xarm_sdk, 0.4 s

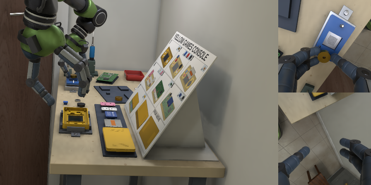R 455 -121 189, 44 10 -89, 90 -3 44, 59, tips 0 -38 145, 12 38 147, -12 38 147. L 212 623 44, 0 1 -100, -73 -68 -1, 20, tips 0 20 144, 12 -17 146, -12 -17 146. Base. Camera 761 -966 443, -17 95 -26, 97 20 9
right.set_servo_cartesian([455.2, -121.0, 189.0, 154.0, -5.8, 90.9])
right.set_gripper_position(400)
right.move_thumb(0.0, -38.5, 145.1)
right.move_index(11.5, 37.9, 146.6)
right.move_middle(-11.5, 37.9, 146.6)
left.set_servo_cartesian([212.2, 622.5, 44.3, -179.6, 0.2, -46.9])
left.set_gripper_position(134)
left.move_thumb(0.0, 19.9, 144.1)
left.move_index(11.5, -17.0, 146.2)
left.move_middle(-11.5, -17.0, 145.9)
base.move(0.0, 0.0, 0.0)

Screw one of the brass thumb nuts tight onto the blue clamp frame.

right.set_servo_cartesian([455.0, -121.1, 189.1, 153.9, -5.9, 90.9])
right.set_gripper_position(401)
right.move_thumb(0.0, -38.8, 145.1)
right.move_index(11.5, 38.8, 146.4)
right.move_middle(-11.5, 38.8, 146.4)
left.set_servo_cartesian([212.6, 621.3, 45.1, -180.1, -0.1, 13.6])
left.set_gripper_position(140)
left.move_thumb(0.0, 19.3, 144.1)
left.move_index(11.5, -18.3, 146.1)
left.move_middle(-11.5, -17.0, 145.8)
